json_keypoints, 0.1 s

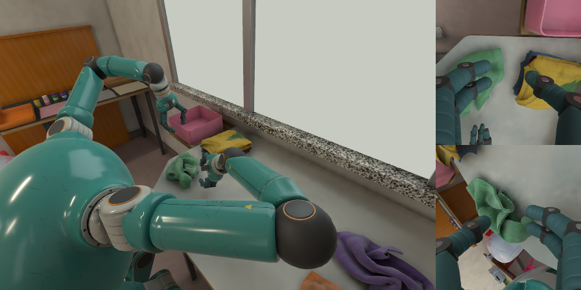R 405 -78 71, 8 74 -67, -41 -59 -70, 42, tips 0 -30 146, 12 29 146, -12 29 147. L 464 149 164, 21 -1 -98, 98 -6 21, 40, tips 0 29 146, 12 -28 146, -12 -28 147. Base. Camera 56 -584 598, 54 63 -56, 72 -68 -8
{"right": {"points": [395.6, -166.5, 151.4, 417.4, -59.5, 92.8, 391.8, -95.8, 49.7], "thumb": [0.0, -29.9, 145.7], "index": [11.5, 28.9, 146.5], "middle": [-11.5, 29.1, 146.6]}, "left": {"points": [439.1, 150.7, 280.9, 493.3, 147.1, 169.7, 434.8, 150.7, 157.3], "thumb": [0.0, 28.9, 145.5], "index": [11.5, -28.3, 146.5], "middle": [-11.5, -28.0, 146.7]}, "base": [0.0, 0.0, 0.000]}

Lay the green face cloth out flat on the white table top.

{"right": {"points": [395.8, -161.0, 156.0, 420.0, -58.7, 91.5, 390.9, -90.9, 54.6], "thumb": [0.0, -27.9, 145.7], "index": [11.5, 26.1, 146.5], "middle": [-11.5, 26.5, 146.6]}, "left": {"points": [439.1, 150.7, 281.0, 493.5, 147.2, 170.0, 434.7, 150.8, 157.4], "thumb": [0.0, 29.2, 145.6], "index": [11.5, -28.5, 146.8], "middle": [-11.5, -28.7, 146.4]}, "base": [0.0, -0.1, 0.000]}
